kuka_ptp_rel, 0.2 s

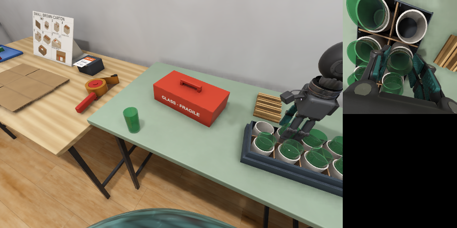R joints 128 62 64 129 -71 -86 -20, 551 -258 98, 0 0 -100, 99 -13 0, 49. Torso joints 466. Base. Camera 129 21 498, 69 19 -70, 26 -96 0

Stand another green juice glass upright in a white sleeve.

GRIP(54.8)
